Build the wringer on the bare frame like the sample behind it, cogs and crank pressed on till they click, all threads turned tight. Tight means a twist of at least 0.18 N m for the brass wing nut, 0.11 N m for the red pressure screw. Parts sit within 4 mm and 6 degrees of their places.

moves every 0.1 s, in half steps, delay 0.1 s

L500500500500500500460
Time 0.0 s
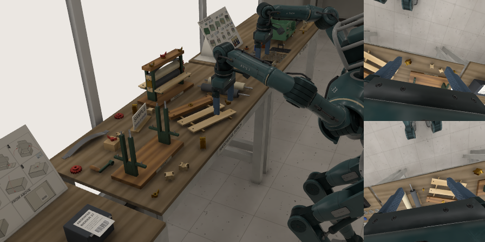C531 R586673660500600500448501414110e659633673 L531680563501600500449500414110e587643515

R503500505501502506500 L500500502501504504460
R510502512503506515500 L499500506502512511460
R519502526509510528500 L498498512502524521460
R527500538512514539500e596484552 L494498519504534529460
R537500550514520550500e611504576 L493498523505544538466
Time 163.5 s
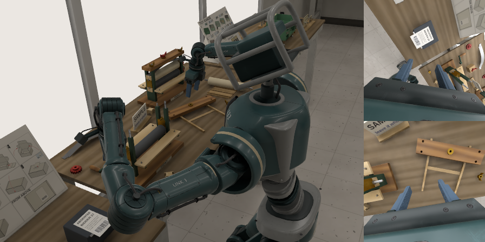C531 R504705649484598511550498586068e586645626 L436677476481597513468481593058e465646402

B510468500
B511467500
B511465500
B512463500
B512463500
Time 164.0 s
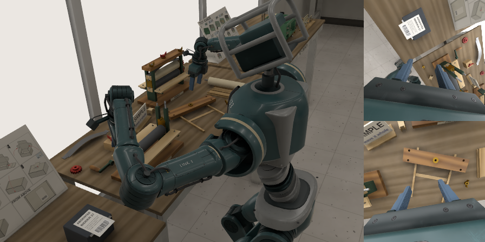C531 R508705668484598511550498586068e590645646 L441677495481597513468482593058e470646421

B512462500
B512462500
B512462500
B512462500
B512463500
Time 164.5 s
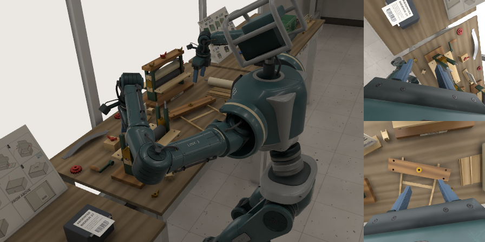C531 R513705689484598511550498586068e596645667 L446677516481597513468481593058e475646442

B512465500
B511466500
B510468500
B509471500
B509473500
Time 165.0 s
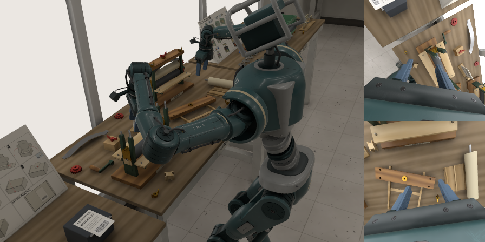C531 R518705709484598511550499586068e600645686 L451677535481597513468482593058e479646461

B508475501
B507478500
B506482500
B505486500
B504489500
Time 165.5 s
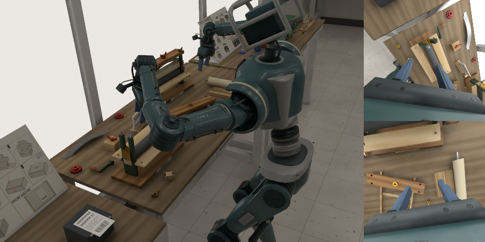C531 R521705721484598511550499586068e602645697 L453677548481597513468482593058e482646472

B502492500
B501496500
hold
hold
hold
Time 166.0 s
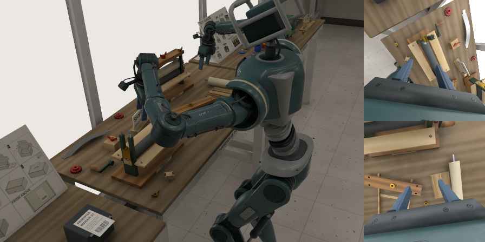C531 R521705724484598511550498586068e603645699 L454677550481597513468482593058e482646474

hold
R512514521498500498500
R524530544495500493500
R539548567492500488500
R546558583493500486500
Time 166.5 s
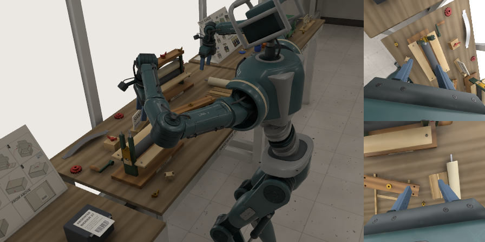C531 R525710730487599509550499586068e602648700 L454677550481597513468481593058e482646474

R553564590493502486500
R551562588493502486500
R541550572494500489500
R527534550495500493500
R516520530
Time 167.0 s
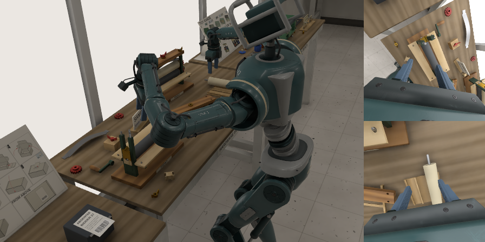C531 R538725752500600501551499586068e590656700 L454677551481597513468482593058e482646474

R507510514500500498500
R503504507500500498500
hold
hold
hold
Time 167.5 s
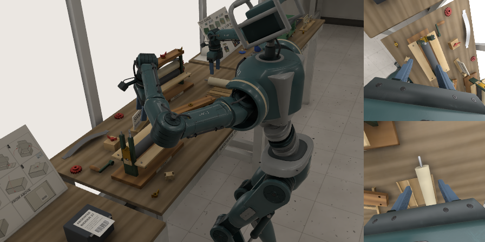C531 R540728755501600500551499586068e588657700 L454677550481597513468482593058e482646474

hold
R518510489
R539520479
R555528470500500500500
R558534467e576496499
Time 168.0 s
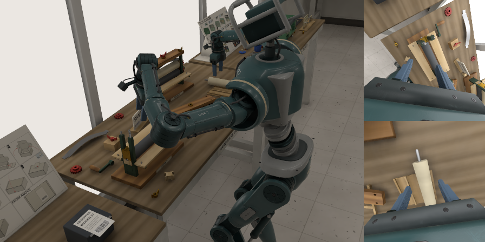C531 R547731751501600501551499586068e599656701 L454677550481597513468482593058e482646474

R551534470e562496496
R540534475
R523532486
R511534494
R502532498
